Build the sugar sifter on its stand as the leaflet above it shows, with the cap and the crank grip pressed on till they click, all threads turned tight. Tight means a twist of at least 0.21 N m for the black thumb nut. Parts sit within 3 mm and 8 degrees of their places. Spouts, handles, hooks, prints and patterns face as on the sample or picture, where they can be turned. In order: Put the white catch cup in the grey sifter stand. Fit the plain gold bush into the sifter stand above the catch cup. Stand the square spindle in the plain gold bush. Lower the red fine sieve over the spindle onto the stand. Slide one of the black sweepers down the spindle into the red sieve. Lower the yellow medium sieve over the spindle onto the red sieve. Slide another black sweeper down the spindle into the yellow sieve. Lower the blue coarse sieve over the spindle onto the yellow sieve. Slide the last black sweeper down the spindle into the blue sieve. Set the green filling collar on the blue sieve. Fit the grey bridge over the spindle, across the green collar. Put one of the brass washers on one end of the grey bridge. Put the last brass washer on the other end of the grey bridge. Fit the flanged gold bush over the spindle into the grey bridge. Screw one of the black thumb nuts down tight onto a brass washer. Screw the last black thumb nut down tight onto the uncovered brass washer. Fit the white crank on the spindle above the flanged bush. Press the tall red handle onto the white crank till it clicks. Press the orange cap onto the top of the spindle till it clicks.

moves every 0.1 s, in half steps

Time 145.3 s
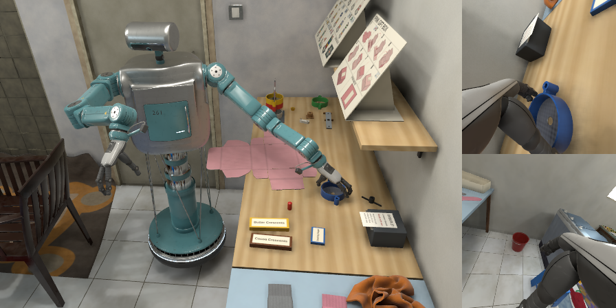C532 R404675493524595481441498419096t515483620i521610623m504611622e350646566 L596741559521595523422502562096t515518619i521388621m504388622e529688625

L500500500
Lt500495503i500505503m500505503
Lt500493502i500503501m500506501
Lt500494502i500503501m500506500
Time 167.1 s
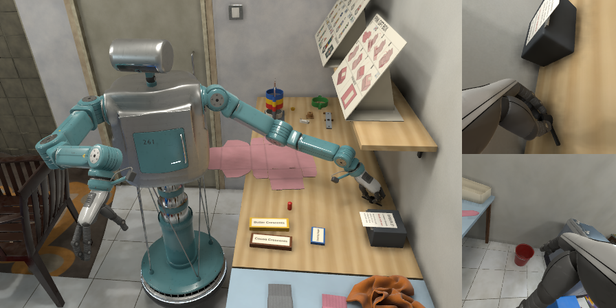C532 R409675427524595481443498418096t515483620i521610623m504611622e355646499 L631742544528593525428503570015t515468624i521440625m504438625e541688588

Lt500491498
hold
hold
L498486500
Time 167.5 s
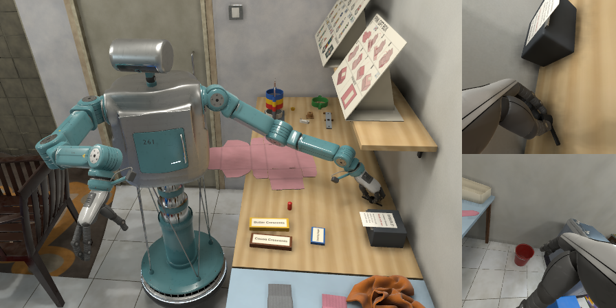C532 R409675427524595481443498418096t515483620i521610623m504611622e355646499 L631742544528593525428503570014t515468625i521440625m504438626e541688588

L494470502500502500500
L480450507500508500500
L459440514500516500500
L437438521500526500500
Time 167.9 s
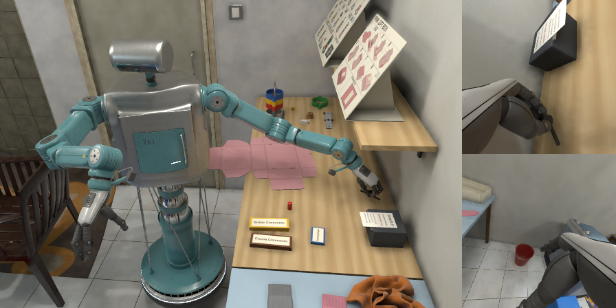C532 R409675427524595481443498418096t515483620i521610623m504611622e355646499 L627733545530593523433504574014t515468624i521440625m504438626e541688598

L419444526500534502500t501490497i499505498m501506498e472520593
L411446530500538502500t501489497i499506498
L408446532500538500500
L408446532500538500500
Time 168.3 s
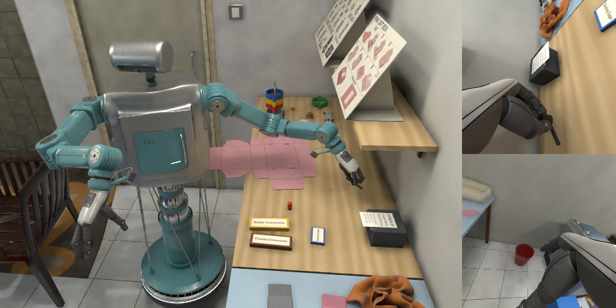C532 R409675427524595481443498418096t515483620i521610623m504611622e355646499 L609721551535592514454504589014t515467624i521440625m504438626e534692616

L408448532500538502500m500506497
L410448532502538502500
L411448530502538502500
L411448530500538502500
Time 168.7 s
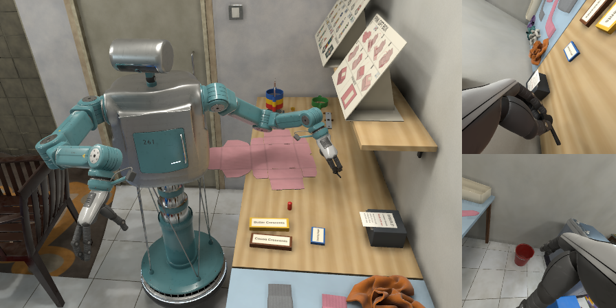C532 R409675427524595481443498418096t515483620i521610623m504611622e355646499 L590710556538592505479503598013t516468625i521441625m504438625e527692629

L411448530500538502500
L413450530500538502500
L421454528500534502500
L439464521500526502500
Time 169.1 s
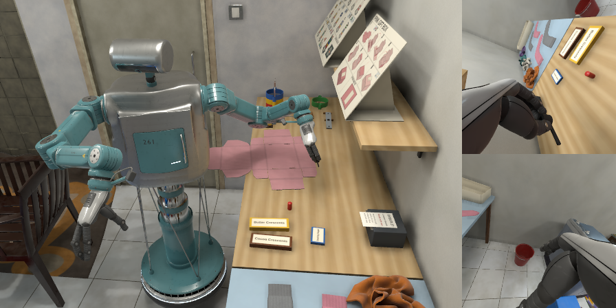C532 R409675427524595481443498418096t515483620i521610623m504611622e355646499 L572699562538592495505504600013t516468625i521441625m504438625e522691636

L461476512500518502500
L482490505
L494498502t500490497i500504498m500505498
Lt500492498i500503499m500504499
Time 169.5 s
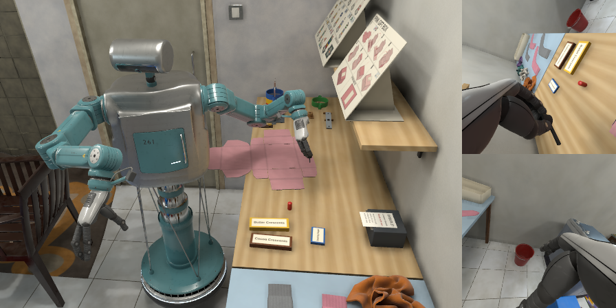C532 R409675427524595481443498418096t515483620i521610623m504611622e355646499 L567696563537593492513504599013t516468625i521441625m504438625e520691638

hold
hold
Lm501505498 B497501502
B489502506
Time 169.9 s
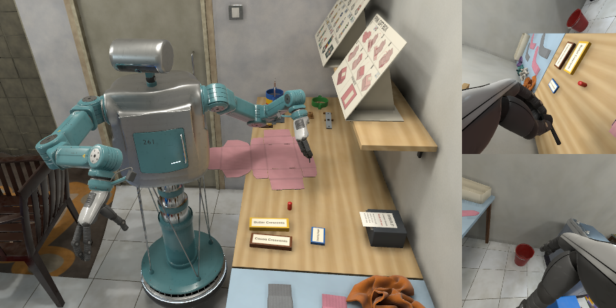C532 R410675427524595482443498418096t515483620i521610623m504611622e355646500 L567696564537593492513504599014t516468625i521440625m504438626e520691638

B478504513
B467506521
B458507527
B450508531
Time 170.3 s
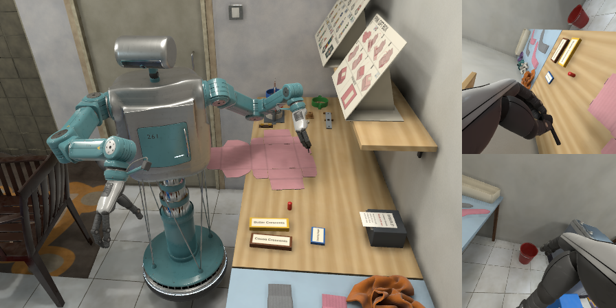C532 R420675441525595483448498415096t515483620i521610623m504611622e361646510 L569696586537593494507504600014t516468625i521440625m504438626e518691658

B443509535
B438510538
L500500504 B436510540
B437510540
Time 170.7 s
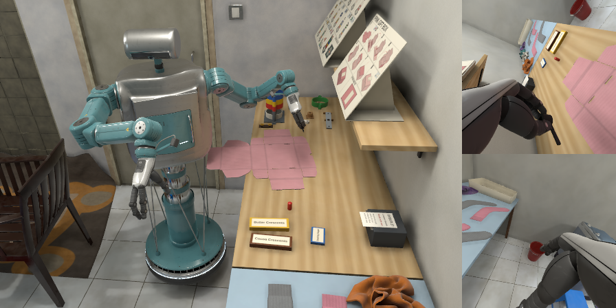C532 R438675469527595486458498409096t515483620i521610623m504611622e371646531 L569696631537593498496504600014t516468625i521440625m504438626e510691696

B439509539
B442509536
B448508532
B456507528
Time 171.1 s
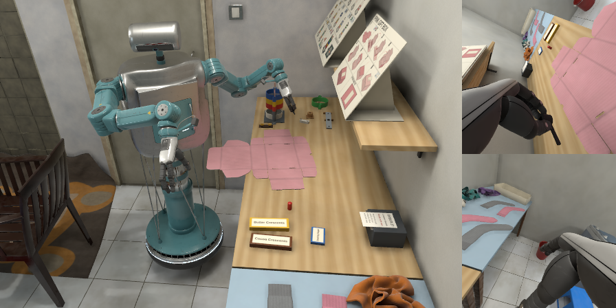C532 R451674499528595489468498405096t515483620i521610623m504611622e379646552 L564696675538593502485504599014t516468625i521440625m504438626e498691732

L500500496502500500500 B466506522
B476504515
B487502508
B495504505
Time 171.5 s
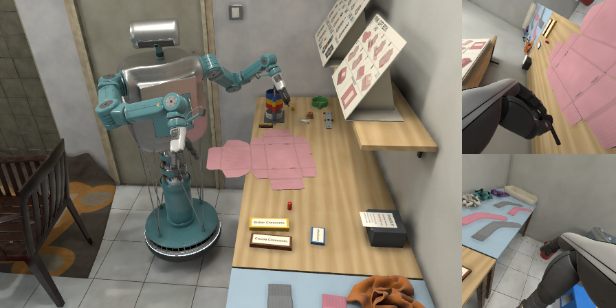C532 R457674513529595490473498404096t515483620i521610623m504611622e381646562 L560696694537593504480504598014t516468625i521440625m504438626e492691748

B496512507
B492525514
B486538522
B482547528
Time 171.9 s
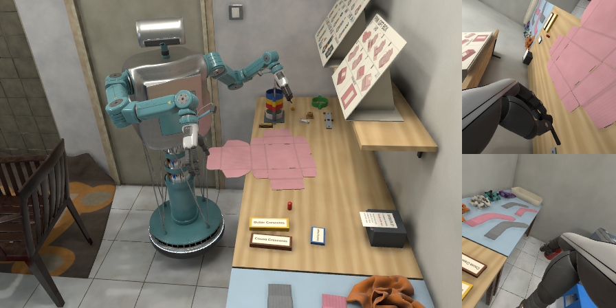C532 R470675522529595492477499403096t515483620i521610623m504611622e393646569 L566696707537593507476503597014t516468625i521440625m504438626e496691759

B479553531
B478555532
B479552531
B482546527
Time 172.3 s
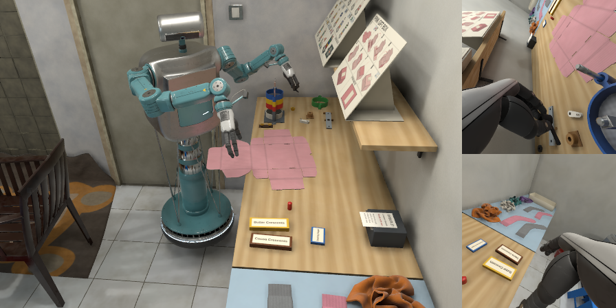C532 R501675549530595494486498401096t515483620i521610623m504611622e419646588 L579697743536593510466503594014t516468625i521440625m504438626e504691787

B486537521
B491525515
B496511507
hold
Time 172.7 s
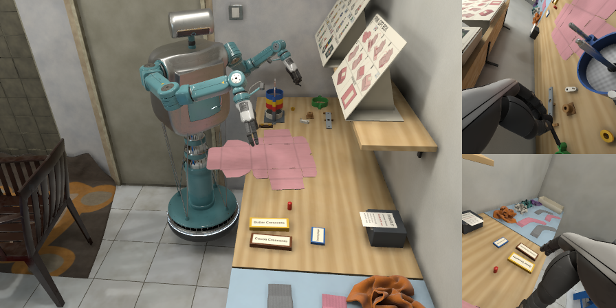C532 R516674564530595495491498400096t515483620i521610623m504611622e432646598 L584697761536593511462504592014t516468625i521440625m504438626e506691801

hold
hold
hold
hold
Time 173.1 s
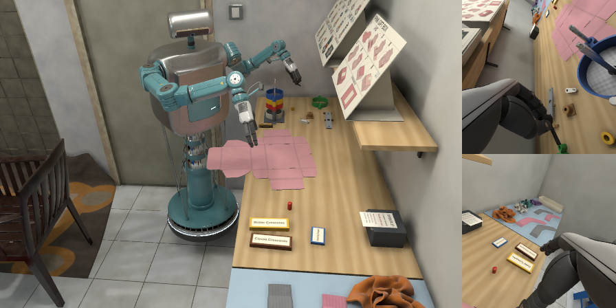C532 R515675563530595496491498400096t515483620i521610623m504611622e431646598 L584696760536593511462503592014t516468625i521440625m504438626e506691801

hold
L486492495500504500500
L470482493500508500500
L447470486500516500500
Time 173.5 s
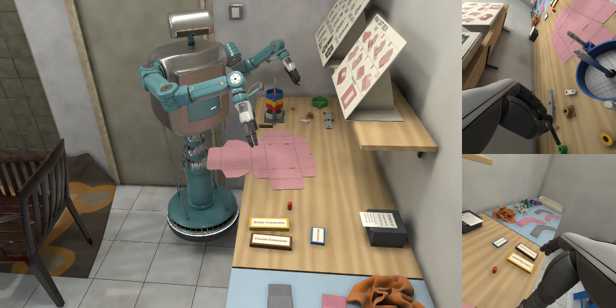C532 R515675563530595496491498400096t515483620i521610623m504611622e431646598 L581695759536593511465503593014t516468625i521440625m504438626e505691801

L427460479500522500500
L419456478500530500500
L417456478500534502500t500490497i499504499m500506497
L421458478500538502500t500489497i499505499
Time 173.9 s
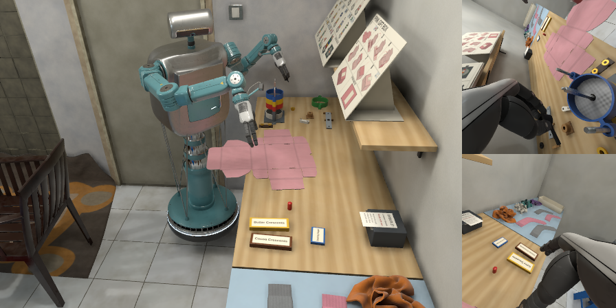C532 R515675563530595496491498400096t515483620i521610623m504611622e432646598 L565686754538592503484503599014t516468625i521440625m504438625e502690802

L427460479500538502500t500488496m500507497
L441476481500532500500e493486512
L455496484500524500500i500505498e475484515
L474512491500514502500e474494509
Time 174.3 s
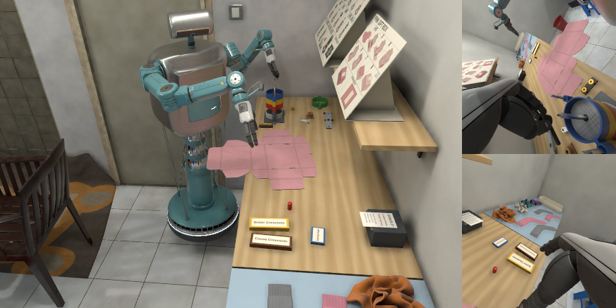C532 R515675563530595496491498400096t515483620i521610623m504611622e432646598 L552681749538592495506503600013t516467624i521440625m504438625e501687805

L490516498t499493498i500503499m501505498
L498514500
Lt499492498
hold
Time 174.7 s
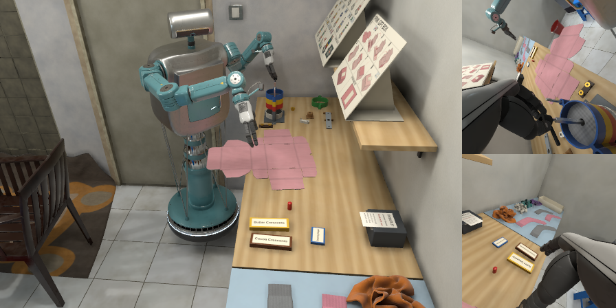C532 R515675563530595496491498400096t515483620i521610623m504611622e432646598 L551683749537593494508503600014t515468624i521440625m504438625e498688804

hold
L500500500502502506500
L500502498503506518500
L500506498505508522500
